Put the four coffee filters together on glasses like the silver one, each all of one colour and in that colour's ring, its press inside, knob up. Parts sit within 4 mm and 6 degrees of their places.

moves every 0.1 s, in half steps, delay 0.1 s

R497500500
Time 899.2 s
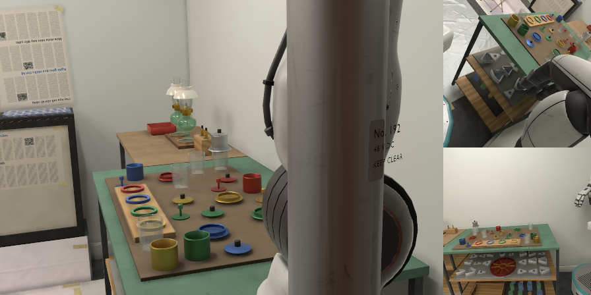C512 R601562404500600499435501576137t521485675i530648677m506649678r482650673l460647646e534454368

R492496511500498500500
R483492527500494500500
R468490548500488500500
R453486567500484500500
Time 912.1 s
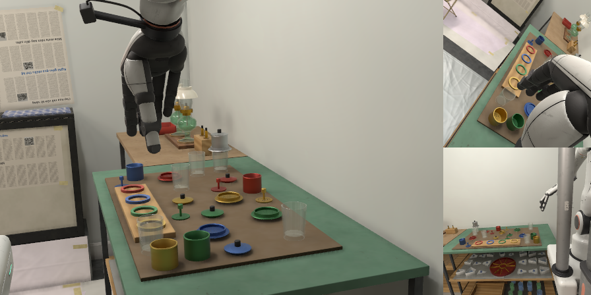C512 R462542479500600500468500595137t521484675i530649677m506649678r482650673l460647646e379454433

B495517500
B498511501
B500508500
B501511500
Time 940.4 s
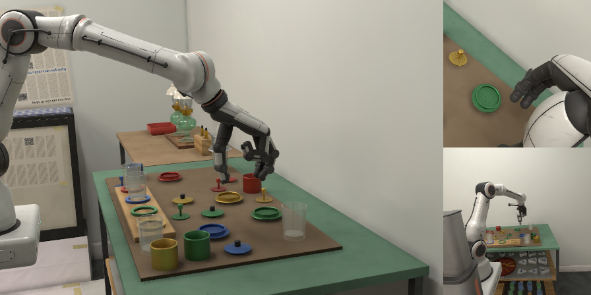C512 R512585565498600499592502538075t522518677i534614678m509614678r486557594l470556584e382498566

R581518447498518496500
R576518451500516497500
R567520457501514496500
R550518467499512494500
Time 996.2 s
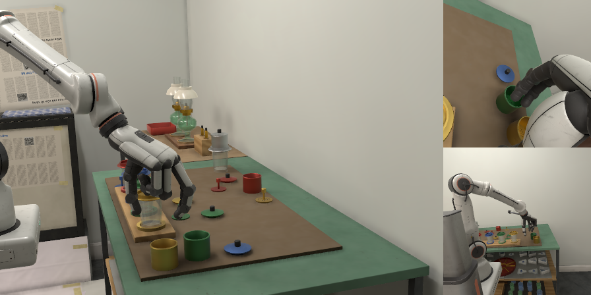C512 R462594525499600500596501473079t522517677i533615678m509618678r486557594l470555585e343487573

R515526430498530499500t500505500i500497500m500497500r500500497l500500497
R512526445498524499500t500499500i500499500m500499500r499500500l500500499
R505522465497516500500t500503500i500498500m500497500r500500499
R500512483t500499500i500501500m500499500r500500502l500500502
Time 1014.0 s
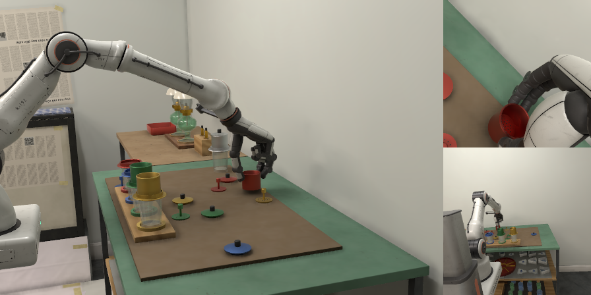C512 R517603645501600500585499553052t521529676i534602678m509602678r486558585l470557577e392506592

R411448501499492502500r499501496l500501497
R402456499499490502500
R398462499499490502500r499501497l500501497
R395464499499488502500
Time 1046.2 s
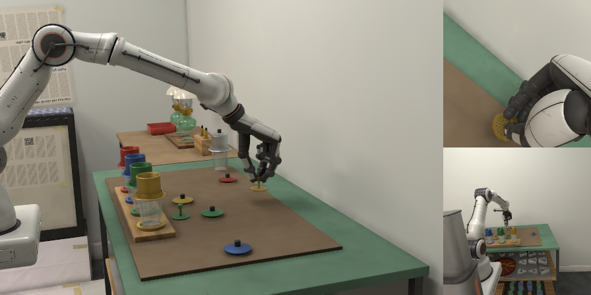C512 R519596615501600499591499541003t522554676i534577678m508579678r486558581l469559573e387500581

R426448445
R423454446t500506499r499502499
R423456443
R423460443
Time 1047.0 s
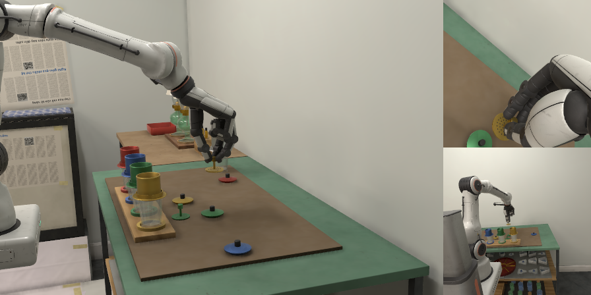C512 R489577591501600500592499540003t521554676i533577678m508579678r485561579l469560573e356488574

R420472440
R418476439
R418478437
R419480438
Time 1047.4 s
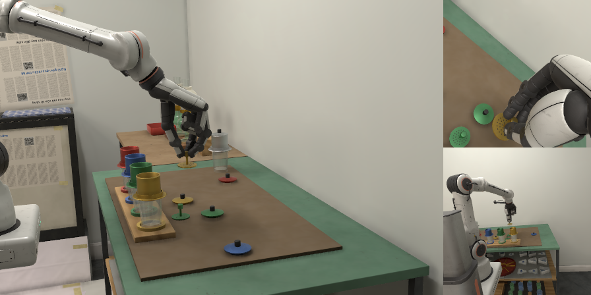C512 R469570576501600500592499540003t521554676i533577678m508579678r485561579l469560573e335487576

R424486441
R429496447
R447508460
R466514476
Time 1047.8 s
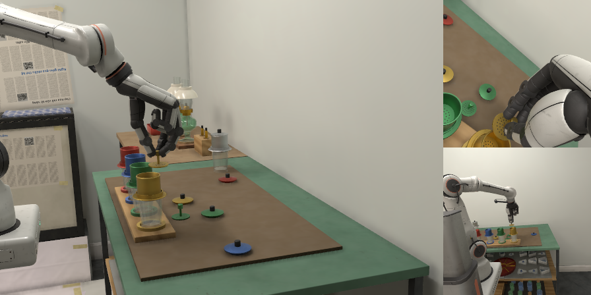C512 R454568564501600500592499540003t521554676i533577678m508578678r485561579l469560573e325488580

R484512488
hold
R497502500499500502500
hold
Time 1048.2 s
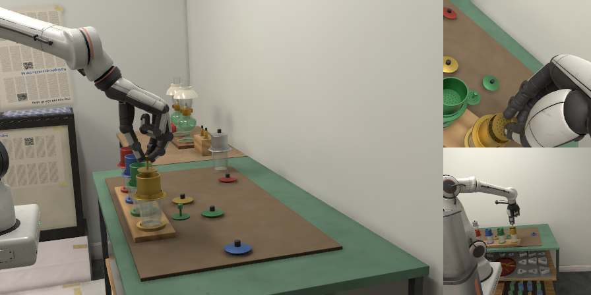C512 R451569562500600500592500540003t521554676i533577678m508579678r485561579l469560573e325488580

R497502500
R497506500
R497512500499500502500
R497522500
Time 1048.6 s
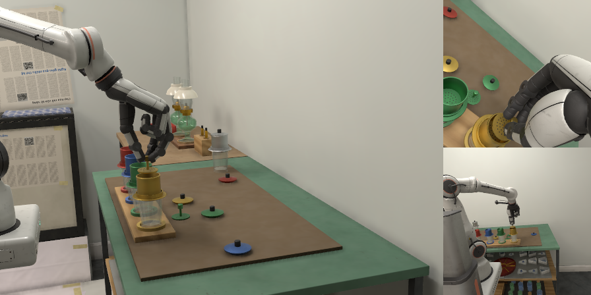C512 R451570562499600499592501540003t521554676i533577678m508579678r485561579l469560573e325488580

R497530500
R497534500
R496534502
R494526501
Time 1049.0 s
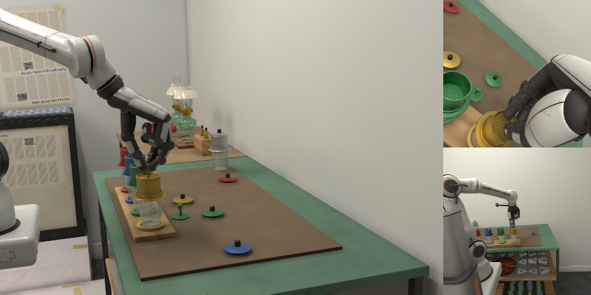C512 R451576562499600499592502540003t521554676i533577678m508579678r485561579l469560573e327488579

R497516500
R498506499
hold
hold
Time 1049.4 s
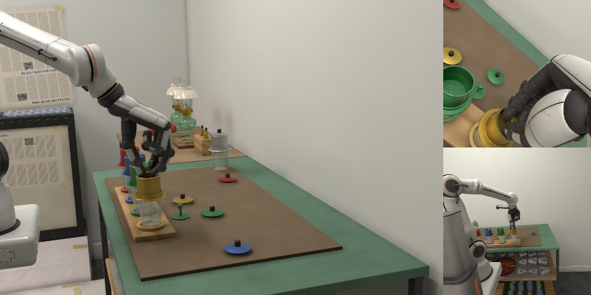C512 R451579562499600499592502540003t521554676i533577678m508579678r485561579l469560573e327488579

hold
Rt500504499
R496500502500496497500t500501500i500499500m500499500
R496498502t500499500i500501500m500501500
R497494500500496500500t500499500i500502500m500502500
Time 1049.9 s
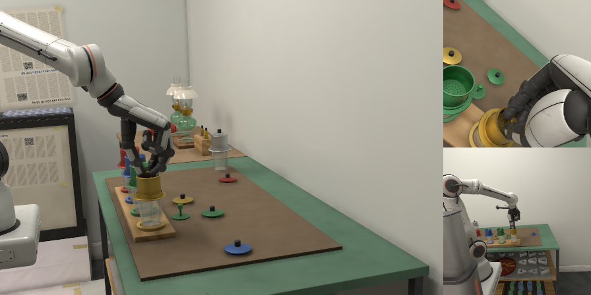C512 R451579562500600499591501541004t521553677i534577679m508579678r485561579l469560573e327488580

R499478502t500498500i500502500m500502500
R501462508500494500500t500498500i500503500m500503500
R512456528500484500500t500495500i500507500m500506500r500499502l500499502
R524464546500474500500t500493500i500510500m500508500l499500504
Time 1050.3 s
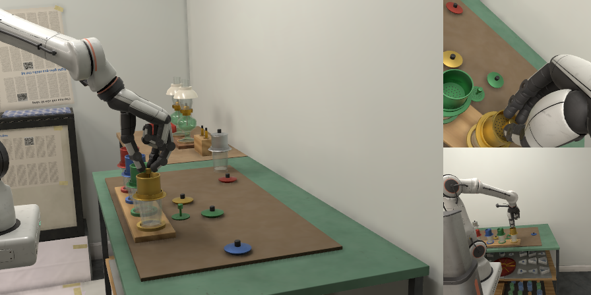C512 R452573563500600499589501545009t521551677i534580678m508582678r485561579l469560573e328488579

R531484556500468500500r500497508l500498505
R534506563502464501500r500498505l502497508
R535532564502462501500r501496506l502496505
R534552563503464500500m501500500r501498505l501498504
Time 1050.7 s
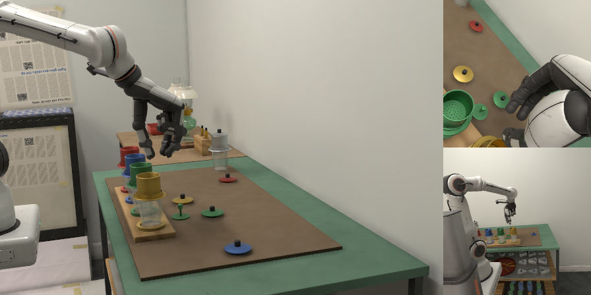C512 R459571575499600498575502566024t521545677i534589678m508589678r486558587l469557580e339487575

R529576555504468498500l500500503
R524594546502474497500r500500503l501500503
R517600532501482498500r499501502
R508598520501490498500r499501502
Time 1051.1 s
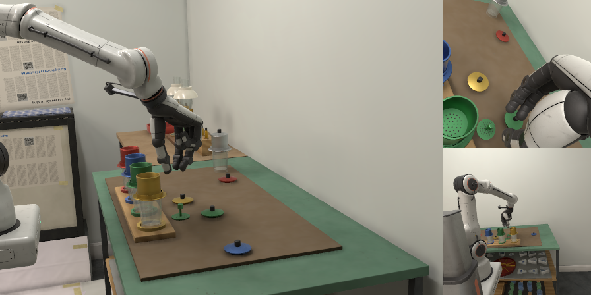C512 R466588586499600498558502581024t521544677i534589678m509589678r486556592l470555584e355488572

R500582510
R498558503502498497500
R497530500
Rr500500501
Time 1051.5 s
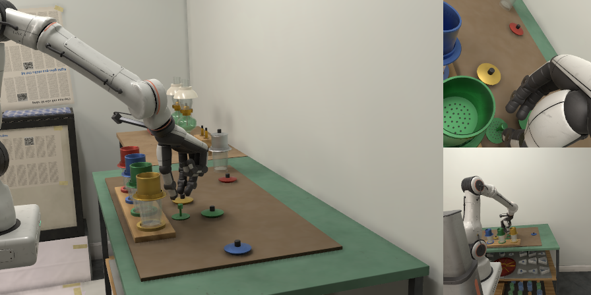C512 R467603588499600499555501584024t521544677i534589678m509589678r486557593l470555585e361489571

R497502500
hold
R497504500t500503500i500496500m500497500
R497518500t500505500i500494500m500495500
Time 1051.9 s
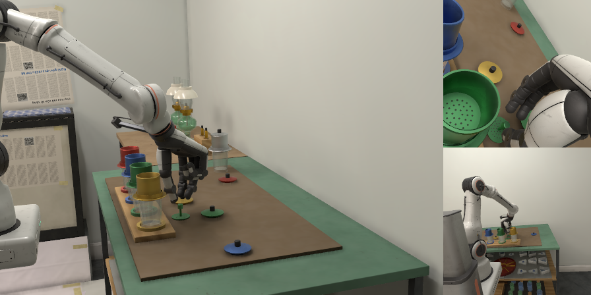C512 R467603588500600499555501584024t521544677i534589678m509589678r486557594l470555585e361489571

R498532499500502500500t500505500i500493500m500495500
R497530500t500505500i500493500m500495500
R497520500t500505500i500493500m500495500
Rt500505500i500493499m500494500
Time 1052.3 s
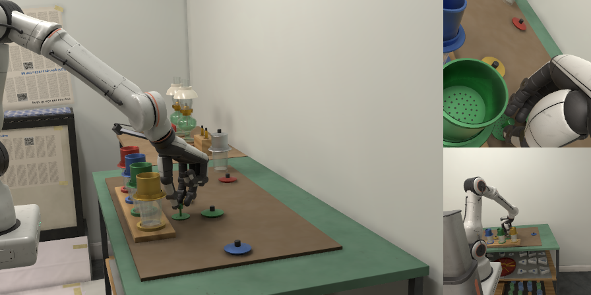C512 R467608588500600499556501583010t521551677i534581679m509582678r486557594l470555585e364490571

R497504500t500505500i500493499m500494500
Rt500499500i500498500m500494500
Rt501504499i499498499m499498499r500500499
Rt501508497i498497498m499498497r500501497l500501497
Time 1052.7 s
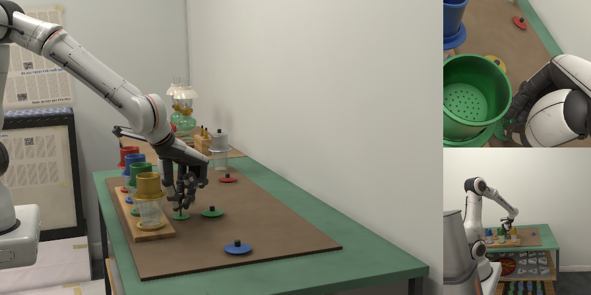C512 R467609588500600499556501583004t521551677i534576679m509577679r486557594l470555585e364490571

Rt501509497m500499498r500500496l501500496
Rr500500496l501501496
Rt501506498i499496499r500500496l501501496
Rr500500496
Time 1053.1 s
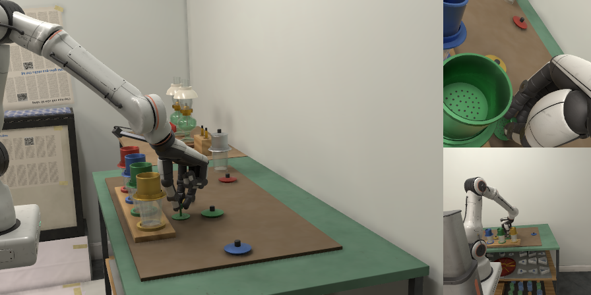C512 R467609588500600499556501583003t521554676i534577678m509578678r486557589l470556581e364490571

Rm499497499r500501496l500501497
R498498503t501507498r500501496l500501497
R498482503
R497460500r500501497l500501497
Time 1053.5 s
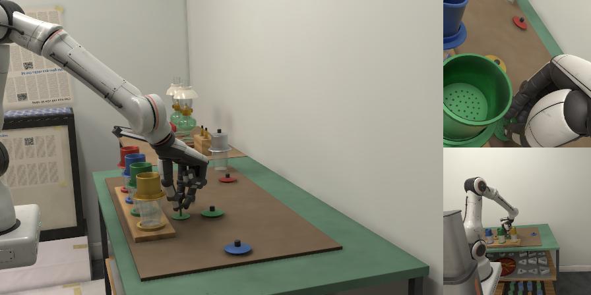C512 R467608588500600499556501583003t521553676i534577678m508578678r486558584l470558576e363490571

R497434500
R497414500i499495498r499502498l500501498
R497402500r499502498l500501498
R494400501
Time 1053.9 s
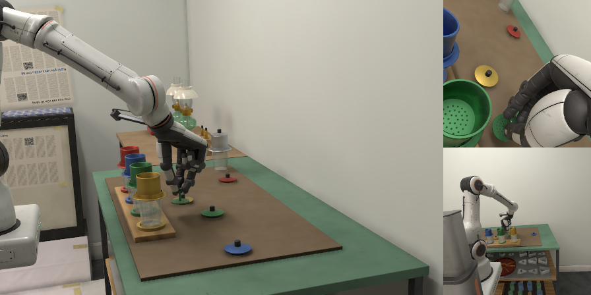C512 R467593588501600499556501583003t521553676i534576678m508578678r486559581l469559574e355488572

R486404502r500502498
R472412502499504502500
R450428501499508502500
R429446503500510503500
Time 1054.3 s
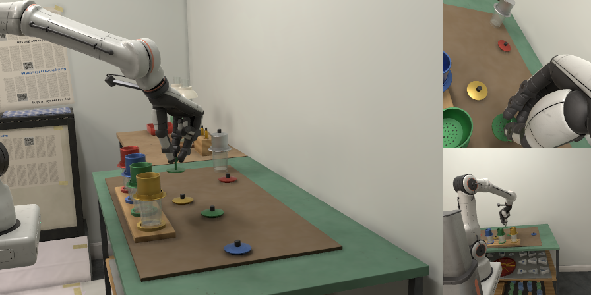C512 R465574588501600499557501582002t521553676i534576678m508578678r486561580l469560572e347487574

R416472504502512501500
R414494503500514500500
R432510503499510502500
R455518505500506503500
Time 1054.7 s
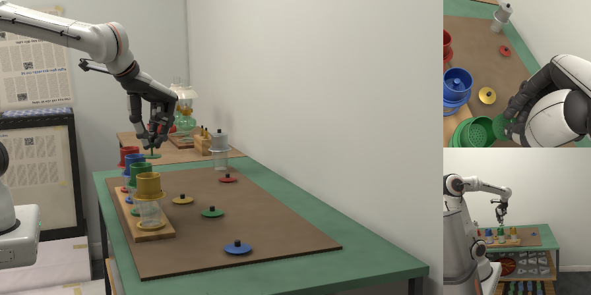C512 R446567589501600499565500576002t521553676i534576678m508578678r486561580l469560572e323488577

R479516502
R492506501
R497502500499500502500t500507498i499496499
hold
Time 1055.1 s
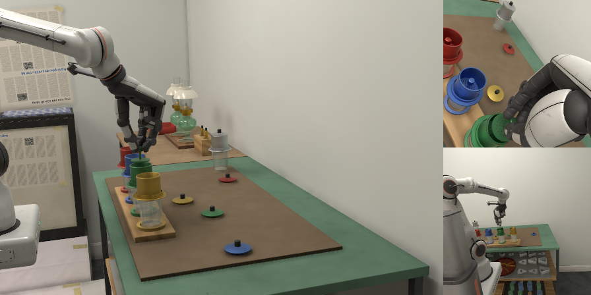C512 R443569589500600499567501575002t521553676i534576678m508578678r486561580l469560572e321489578

R496500502
R496502502
R497506500
R499514502
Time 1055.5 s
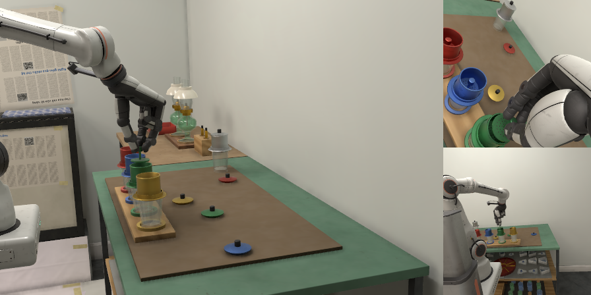C512 R442569589500600499567501574002t520554676i534576678m508578678r486561580l469560572e321489578

R498522503
R498530503
R497534500
R497536500
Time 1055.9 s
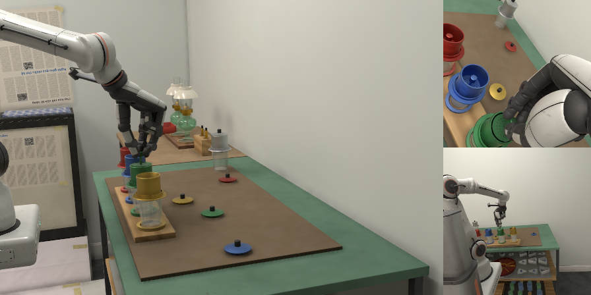C512 R443575589499600499567501575002t520554676i534576678m508578678r486561580l469560572e323488577

R497526500
R496516502
hold
hold
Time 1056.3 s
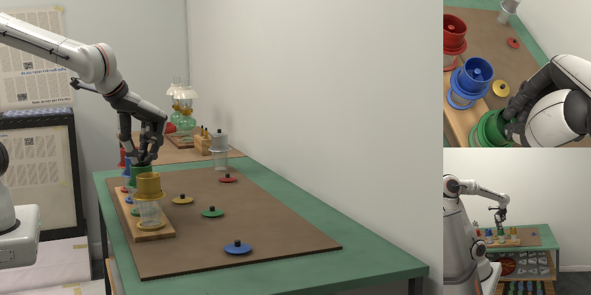C512 R443579590500600499567501575002t520554676i534576678m508578678r486561580l469560572e324488577

hold
R497500500500502500500t500504499i500498499m500498499
R497500500500504500500t499500500i500499500m500499500
R497498500t500499500i500501500m500501500
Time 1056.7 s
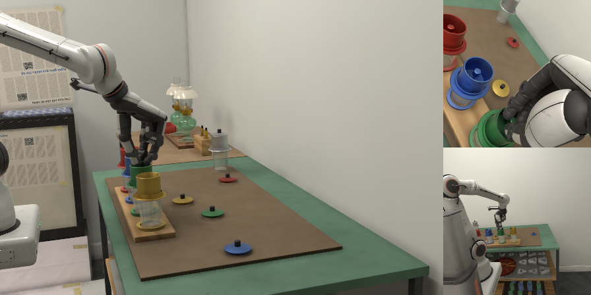C512 R443579589499600499568501574003t520553676i534576678m508578678r486561580l469560572e323488577

R497494500500502500500t500498500i500502500m500502500
R497482500t500498500i500503500m500503500
R503470502500504500500t500497500i500503500m500503500
R522470501498508499500t501492500i499511500m500508500r500497504l501497503
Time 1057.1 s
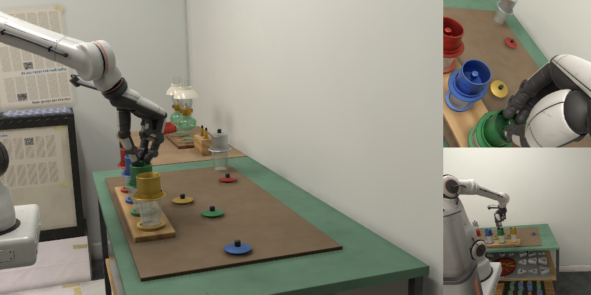C512 R443575590499600499569501572009t520550677i534579678m508581678r486561580l469560572e322489577

R542478503498514499500t501493500m500508500r500496505l500498504
R567496503500522500500t501496500i500507500r500498509l501497508
R583512505500528500500r500499506l500500505
R589528507501532498500l501500503
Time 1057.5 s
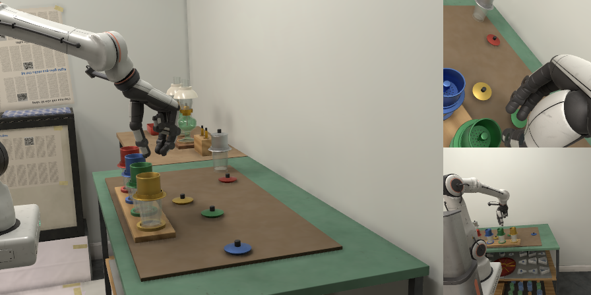C512 R457573590498600499580502561024t521544677i534589678m508589678r486558588l469556580e332487575

R586538507501530496500r500500503l501500502
R583550505499528494500r500500503l501500502
R578558504498528496500r500500503l500500502
R570568505500526497500r500500503l500500502
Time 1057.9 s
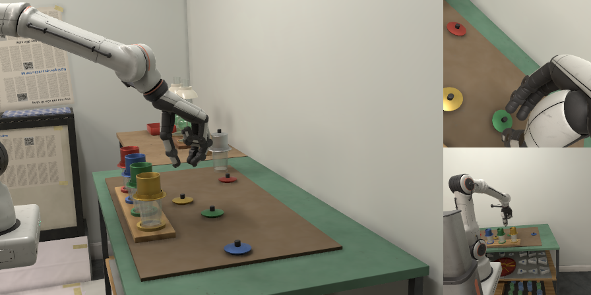C512 R476583591498600499591502542024t521544677i534589678m508589678r486557592l469557582e348487574

R561574504501522496500
R547580504499516494500l501499502
R532578503499512494500
R516566502
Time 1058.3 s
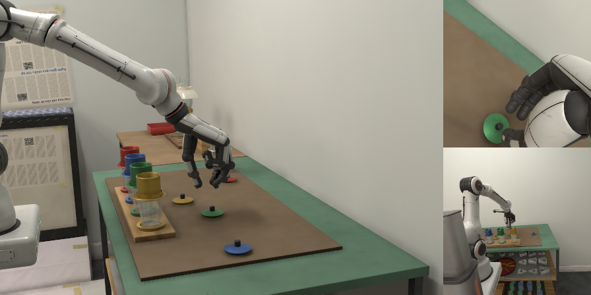C512 R487599591498600499595502530024t521544677i534589678m508589678r486557594l470556584e363490575

R504548498
R498526499
R497510500500502497500
R497502500
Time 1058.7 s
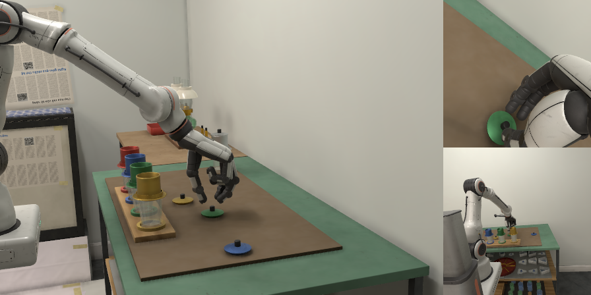C512 R489606591499600499596501529024t521544677i534589678m508589678r486557594l470555584e366491575

hold
hold
hold
R496518502t500505500i500494500m501495500
R496532502500498500500
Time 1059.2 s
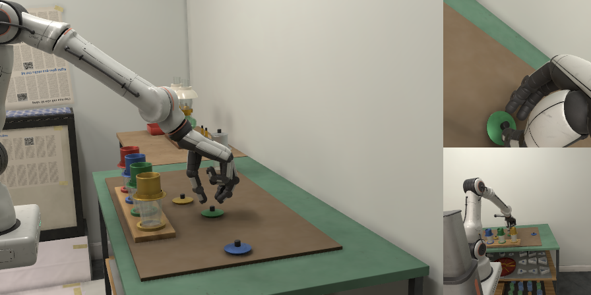C512 R488607591500600499596500528022t521545677i534588678m509588678r486557594l470555584e366491575

R496532499t500505500i500493500m500494500
R497520498t500504500i500493500m500494500
R497512500t500504500i500493500m500494500
Rt500504500i500493499m500494499
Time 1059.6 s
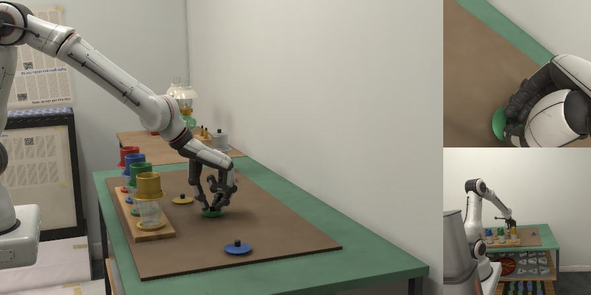C512 R489612591500600499596500529007t521551677i534579679m509580678r486557594l470555584e369492575

Rt500502500i500495499m500494500
Rt500502499i499497499m500499499
Rt501507498i499497499m500498499r500500497l500500498
Rr500500496l501500496
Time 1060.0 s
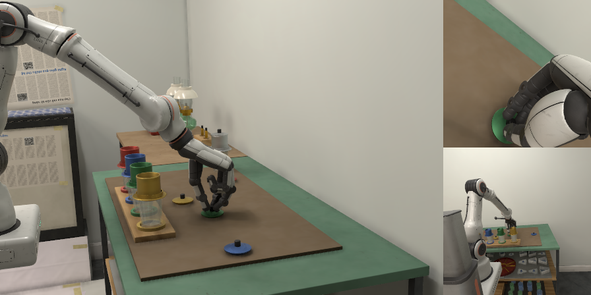C512 R489612591500600499596500529004t521552677i534576678m509577678r486557593l470555584e369492575

Rt501508498i499496499m499497499r500500496
Rr500500496l501501496
Rr500500496l501501496
Rm500498499r500500496
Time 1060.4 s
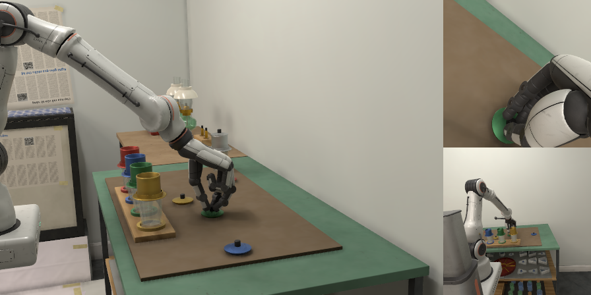C512 R489611591500600499596500529003t521552677i534576679m508576678r486557588l470556579e369492575

R496502499r500501496l500501497
R496486499
R494464501r499501497l500501498
R492434501500498500500
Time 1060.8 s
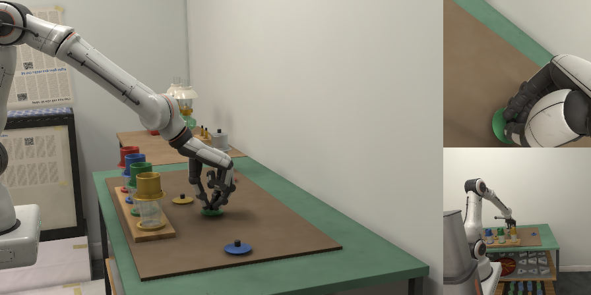C512 R488609591500600499596500529002t521553677i534576679m509577678r486558584l470557576e368491575

R483418500500496500500r499502498l500501499
R470410498500490500500
R455412498499484502500
R441418497499480502500
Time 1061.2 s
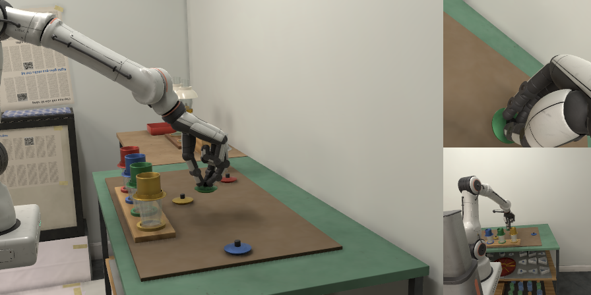C512 R482589591500600499593500535002t521553677i534576679m509577678r486559582l469559574e354488575

R430426499502476501500
R421436498502472501500
R415444496500470503500
R407454496500468503500
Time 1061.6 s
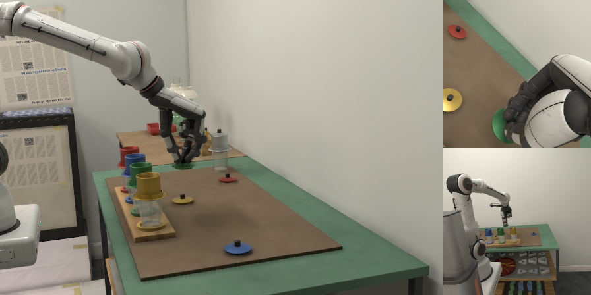C512 R468576590501600499586499551002t521553677i534576679m509577678r486559582l469559574e341487575

R405464496502466504500
R409478497502468504500
R421492498500472503500
R442510498499480504500
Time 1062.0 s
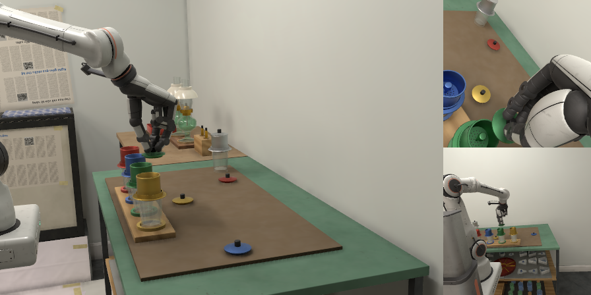C512 R449569589502600500572499569002t521553677i534576679m509577678r486559582l469559574e325488577

R466520500501488506500
R484516501
R492508501500498503500
hold
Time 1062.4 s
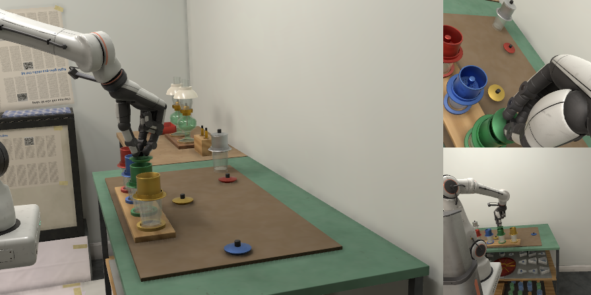C512 R443572589500600500567500574002t521553677i534576679m509577678r486559582l469559574e322489578

hold
R498508499503500500500
R497516498505500496500
R496518499
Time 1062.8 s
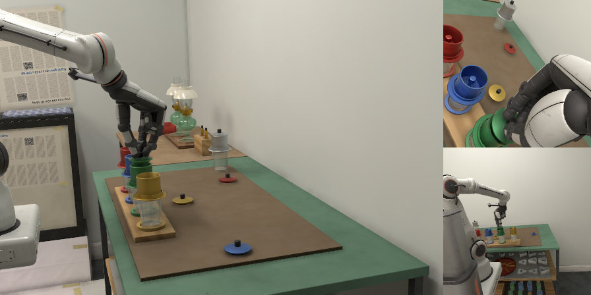C512 R443573589501600502567498575002t521553677i534576679m509577678r486559582l469559574e322489578

R494516501
R497512500
R497508500
R497504500
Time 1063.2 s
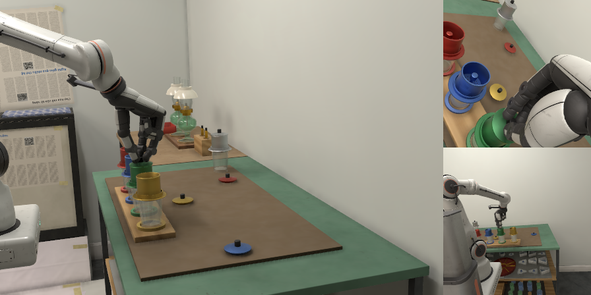C512 R443576589501600502567498575002t521553677i534576679m509577678r486559582l469559574e322488578

hold
hold
R497502500500502500500t500503499i499498499m500499499
R497502500500504500500t501500500i500500501m500499500
R496502502501504498500t500499500i500501500m500501500
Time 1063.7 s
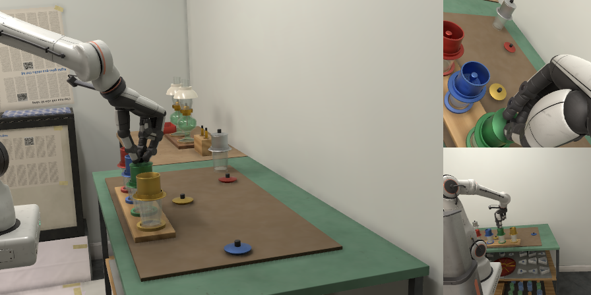C512 R443576589501600502567497574003t521552677i534576679m509577678r486559582l469559574e322488578

R496498502t500498500i500502500m500502500
R496482502500502500500t500498500i500505500m500503500
R499464502t500497500i500503500m500503500
R503460510500502500500t500492500i500511500m500509500r500499503l501498503
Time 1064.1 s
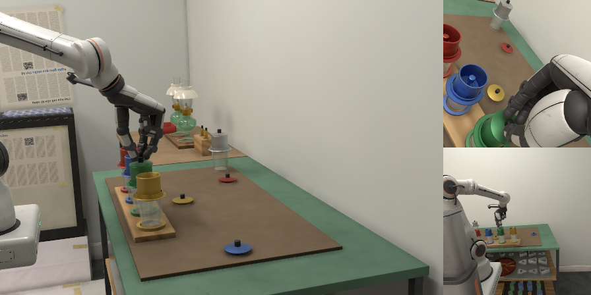C512 R443572589502600503569497572009t521550677i534580679m509580678r486559582l469559574e320489578

R512470521499504502500i500510499m500509500l501497504
R526490543499510502500t500496500i500507499r500498509l500499503
R539510559497514500500l500499502
R543532570497516500500r500499506l500500502
